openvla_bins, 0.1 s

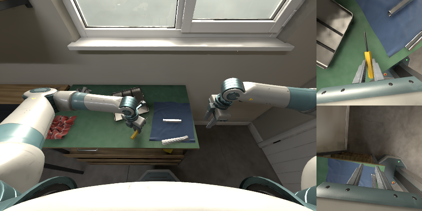R 288 97 617, 0 61 79, -1 79 -61, 46. L -134 160 683, 0 61 79, 87 39 -30, 22. Base. Head 0 52. Camera 689, 0 -61 -79

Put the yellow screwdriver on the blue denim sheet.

128 128 128 128 128 128 92 136 124 127 128 136 138 35 128 128 128 128 128
